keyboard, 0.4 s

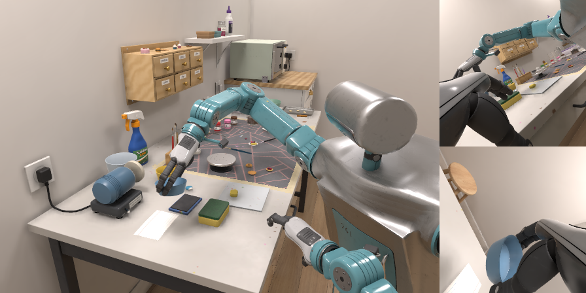R -130 400 732, -43 89 -11, -19 -21 -96, 71, tips 15 3 124, 21 90 125, 4 89 125. L 172 495 625, -11 77 63, 57 57 -59, 96, tips 15 12 123, 21 -105 124, 4 -106 125. Camera 1293, 0 37 93, 100 0 0

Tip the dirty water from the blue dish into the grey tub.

R> d48 f8 s55 i5 q15 j3 x15
